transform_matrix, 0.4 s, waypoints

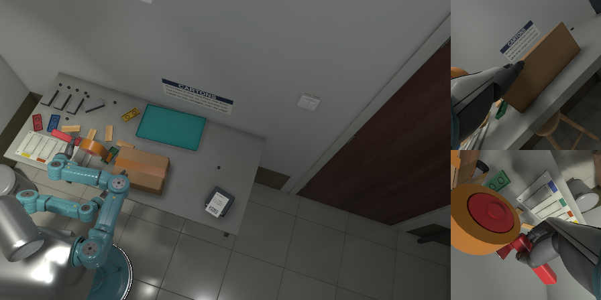R 600 37 237, 100 -5 0, 2 38 -93, 15, tips 16 33 123, 20 64 125, 4 62 125. L 428 -183 39, 40 -17 -90, -83 34 -43, 35, tips 56 -104 74, 26 -149 89, 4 -159 94. Base. Camera -28 -658 1758, 41 -3 -91, 11 -99 8
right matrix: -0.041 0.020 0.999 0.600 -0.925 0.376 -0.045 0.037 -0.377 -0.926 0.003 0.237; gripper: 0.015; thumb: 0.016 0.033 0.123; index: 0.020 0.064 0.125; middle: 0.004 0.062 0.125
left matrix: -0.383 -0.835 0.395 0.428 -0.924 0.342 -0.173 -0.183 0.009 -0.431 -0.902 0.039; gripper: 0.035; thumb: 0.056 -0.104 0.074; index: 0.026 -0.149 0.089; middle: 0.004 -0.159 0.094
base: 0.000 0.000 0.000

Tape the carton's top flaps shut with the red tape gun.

right matrix: -0.049 -0.001 0.999 0.600 -0.975 0.218 -0.047 0.039 -0.218 -0.976 -0.011 0.185; gripper: 0.001; thumb: 0.008 0.057 0.112; index: 0.020 0.043 0.117; middle: 0.004 0.052 0.121
left matrix: -0.391 -0.848 0.358 0.428 -0.921 0.359 -0.153 -0.182 0.001 -0.389 -0.921 0.031; gripper: 0.020; thumb: 0.056 -0.103 0.074; index: 0.028 -0.142 0.098; middle: 0.004 -0.149 0.106
